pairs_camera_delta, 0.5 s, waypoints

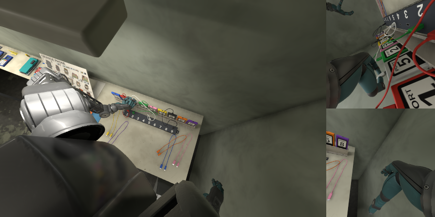R 231 426 612, -1 32 95, 80 -56 20, 96, tips 15 -12 123, 21 106 124, 4 106 125, -13 107 122. L -223 -81 864, 50 -79 36, -87 -44 23, 1, tips 17 -35 106, 18 -57 109, 7 -44 63, -10 -43 56. Base. Camera 972, 0 -32 -95

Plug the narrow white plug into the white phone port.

R: position x=+0 y=+0 z=+0 | L: position x=-1 y=+0 z=+6 rotation rx=-5.7 ry=-4.9 rz=-7.5 grip=-1 thumb thumb_x=+4 thumb_y=-17 thumb_z=-9 index index_x=+4 index_y=+17 index_z=-11 middle middle_x=+0 middle_y=+0 middle_z=+0 ring ring_x=+0 ring_y=+0 ring_z=+0 | base forward=+0 left=+0 turn_left=+0.0
